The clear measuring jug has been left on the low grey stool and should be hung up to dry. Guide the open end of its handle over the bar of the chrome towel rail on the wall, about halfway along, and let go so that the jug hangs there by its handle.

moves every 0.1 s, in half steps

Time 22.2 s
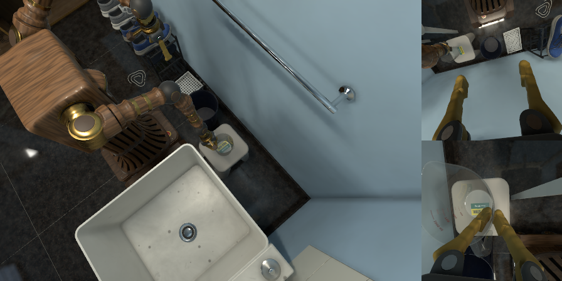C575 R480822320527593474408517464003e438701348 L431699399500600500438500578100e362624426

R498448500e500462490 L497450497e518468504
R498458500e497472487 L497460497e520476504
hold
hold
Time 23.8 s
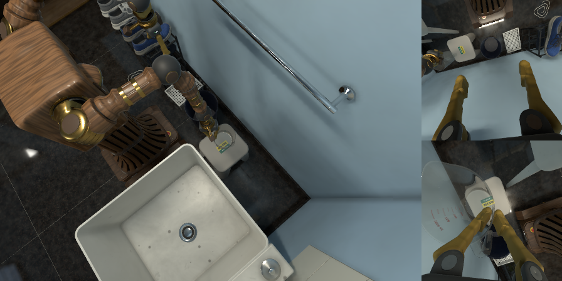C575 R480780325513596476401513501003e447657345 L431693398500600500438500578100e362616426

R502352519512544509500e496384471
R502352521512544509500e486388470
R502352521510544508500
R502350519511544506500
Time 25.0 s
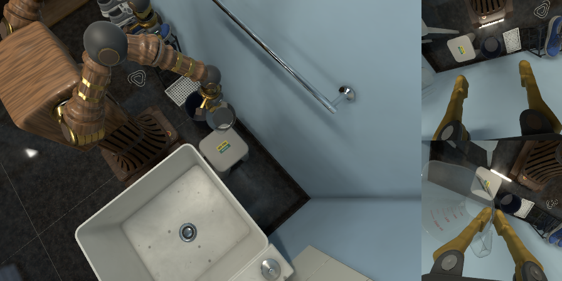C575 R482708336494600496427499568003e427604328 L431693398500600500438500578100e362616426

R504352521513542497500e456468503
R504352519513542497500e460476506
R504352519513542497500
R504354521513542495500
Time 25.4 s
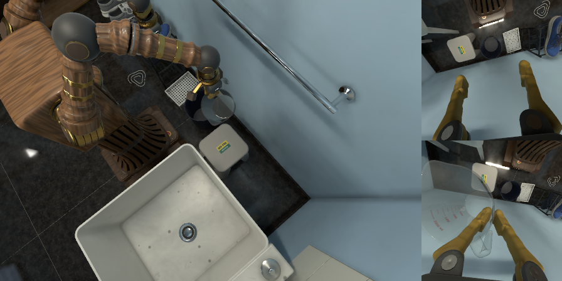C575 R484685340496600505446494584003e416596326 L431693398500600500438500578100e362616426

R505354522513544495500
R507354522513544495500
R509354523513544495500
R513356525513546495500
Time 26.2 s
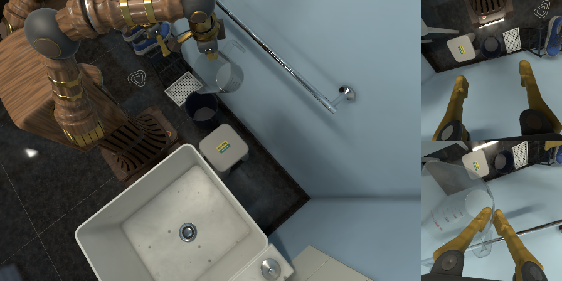C575 R490641349508598517491483598003e406591324 L431693398500600500438500578100e362616426

R524438522508528493500
R515464516505518495500
hold
hold
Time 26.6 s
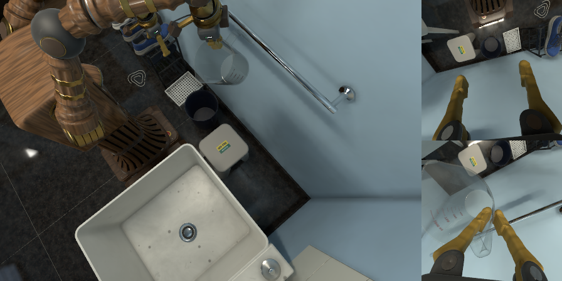C575 R493635351512597519501481598003e408592325 L431693398500600500438500578100e362616426

R497496497
R497498497500500500500
R497498497
hold
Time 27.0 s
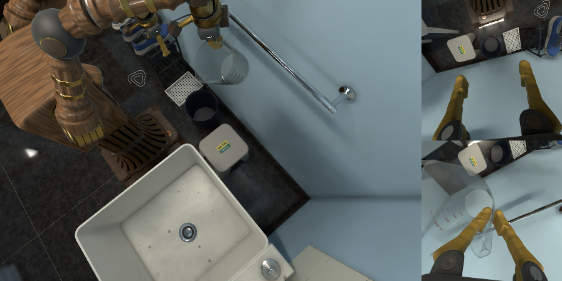C575 R493635351512597519501481598003e408592325 L431693398500600500438500578100e362616426

hold
hold
hold
R495500495
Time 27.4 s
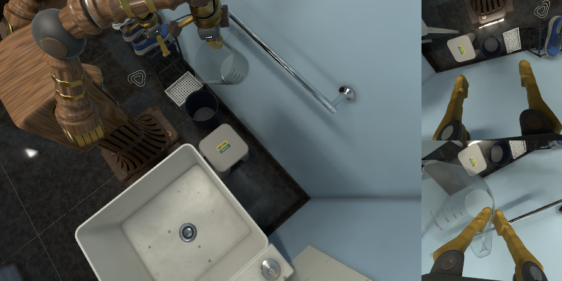C575 R493635351512597519501481598003e408592325 L431693398500600500438500578100e362616426

hold
hold
R495498497
hold
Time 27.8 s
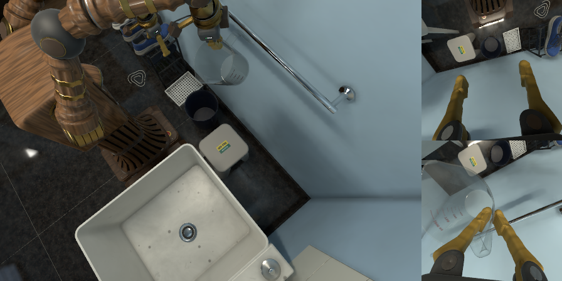C575 R493635351512597519501481598003e408592325 L431693398500600500438500578100e362616426

hold
R510498508
R524498520502498502500
R539504529502496502500
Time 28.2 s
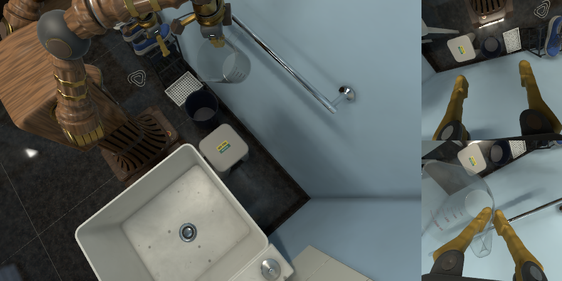C575 R495634353511597519501481598003e411593325 L431693398500600500438500578100e362616426

R544510532503496503500
R539518529503496503500
R531526525504496501500
R524536520502496500500
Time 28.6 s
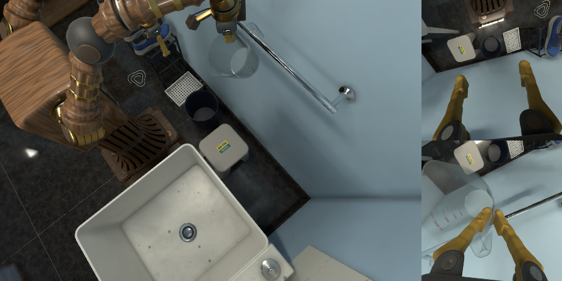C575 R502638358509597521499479598003e421599326 L431693398500600500438500578100e362616426

R520544519500496498500
R518550518500494498500
R518554518500494498500
R520558519500494500500e561566528
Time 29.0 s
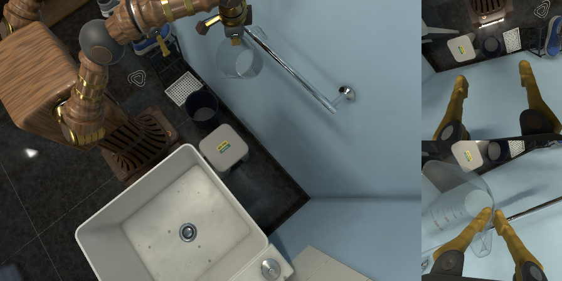C575 R507646362509597521496479598003e425603328 L431693398500600500438500578100e362616426

R521558517500494500500e561570528
R517556516500494500500
R513552515500496498500
R508542510503498497500
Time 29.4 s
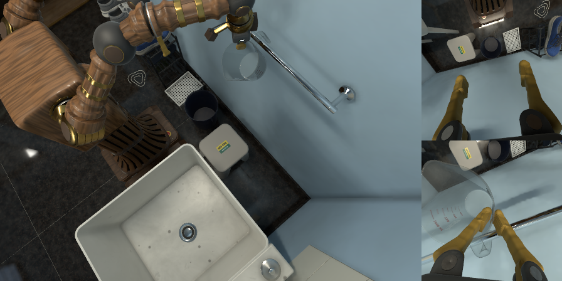C575 R511655365508597522493479597003e430608331 L431693398500600500438500578100e362616426

R503532507
R500520502
hold
hold
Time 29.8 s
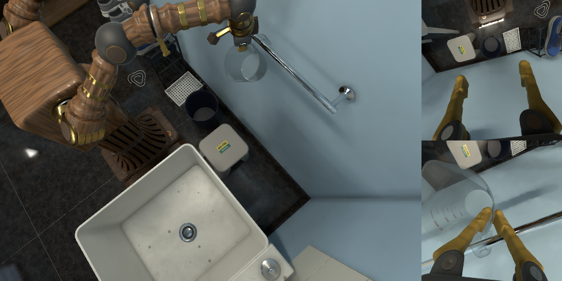C575 R512658366509597523493478597003e430609331 L431693398500600500438500578100e362616426

R493500496
hold
hold
R493500496500500500522
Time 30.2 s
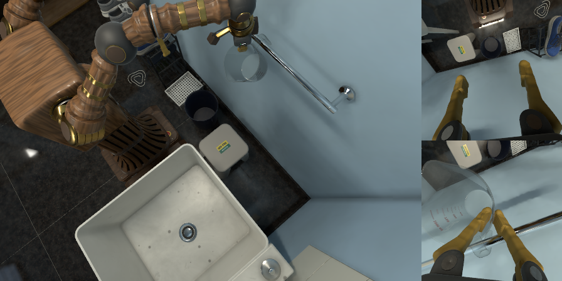C575 R512659366509597523493478597003e430609331 L431693398500600500438500578100e362616426

hold
hold
hold
hold
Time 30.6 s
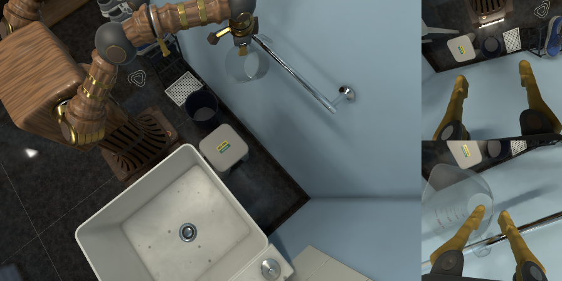C575 R512658366509597523493478597028e430609331 L431693398500600500438500578100e362616426

hold
R491490494
R488474489
R485452484500498498506
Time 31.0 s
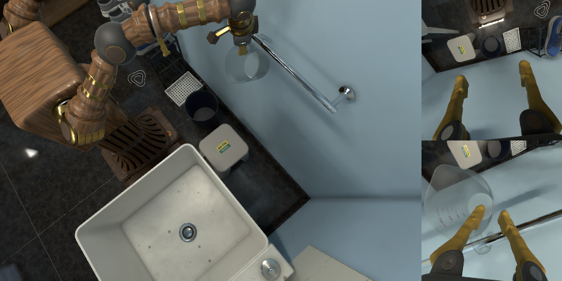C575 R512657365509597523493478597028e430608331 L431693398500600500438500578100e362616426

R482432480
R474424470500500500526
R464428459500500500500
R451448450500500500540
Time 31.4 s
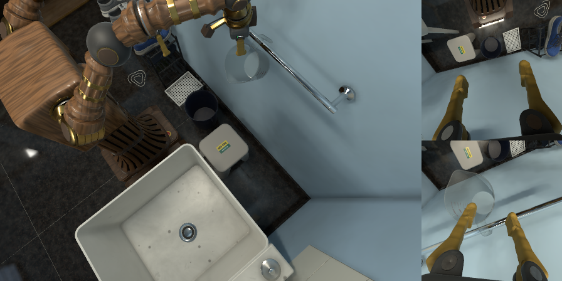C575 R508645360509597523492478597063e428605328 L431693398500600500438500578100e362616426

R442472448500500500526
R441492450500500500530
R448504456
R462506467
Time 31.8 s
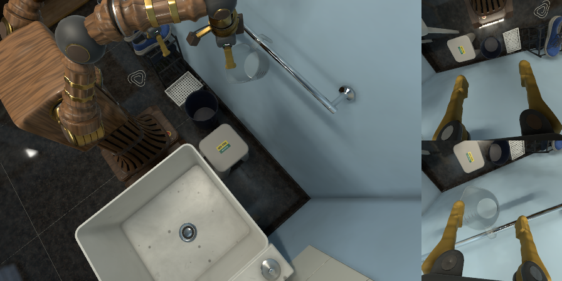C575 R500643353510597523492478597100e418596324 L431693398500600500438500578100e362616426

R476504480
hold
hold
hold
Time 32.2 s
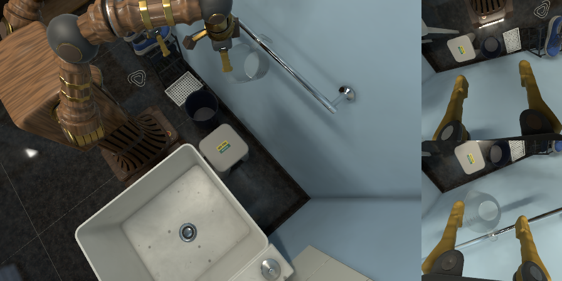C575 R498643351509597523492478597100e415595324 L431693398500600500438500578100e362616426

hold
hold
hold
hold
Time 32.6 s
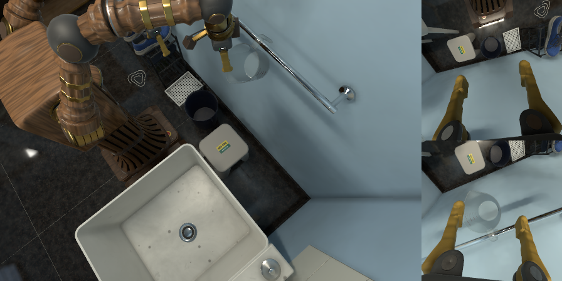C575 R498643351509597523492478597100e415595324 L431693398500600500438500578100e362616426

hold
hold
hold
hold
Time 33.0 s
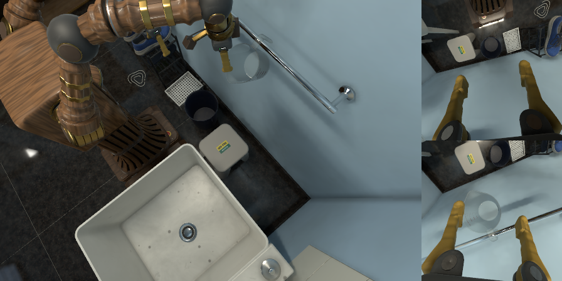C575 R498643351509597523492478597100e415595324 L431693398500600500438500578100e362616426

hold
hold
hold
hold
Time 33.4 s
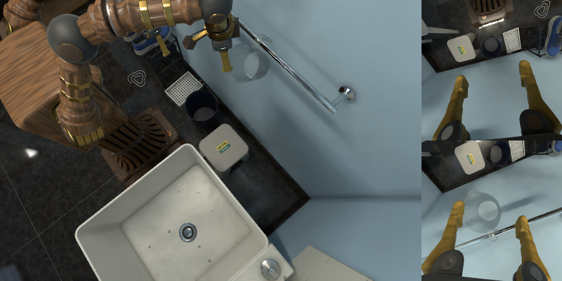C575 R498643351509597523492478597100e415595324 L431693398500600500438500578100e362616426

done
